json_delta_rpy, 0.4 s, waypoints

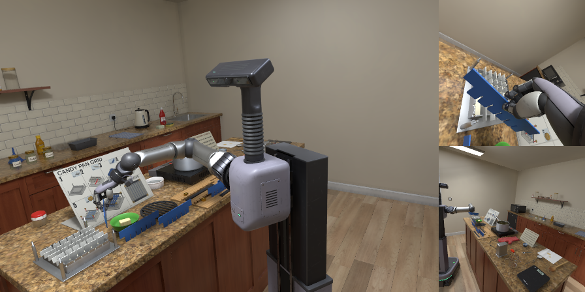R 512 -342 176, 13 -2 -99, 97 -18 13, 0, tips 12 35 104, 23 43 105, 4 45 105, -8 36 47. Base. Camera 508 793 657, -38 -89 -26, -91 41 -8

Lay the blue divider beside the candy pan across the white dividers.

{"arm": {"position": {"x": 43.9, "y": -34.0, "z": -0.5}, "rotation": {"roll": 0.0, "pitch": 0.1, "yaw": 28.5}, "thumb": {"thumb_x": 6.0, "thumb_y": 30.2, "thumb_z": -17.1}, "index": {"index_x": -7.0, "index_y": -15.0, "index_z": -8.0}, "middle": {"middle_x": -0.2, "middle_y": -15.8, "middle_z": -9.9}, "ring": {"ring_x": 0.0, "ring_y": 0.0, "ring_z": -0.1}}, "base": {"forward": -0.1, "left": 0.0, "turn_left": 0.0}}
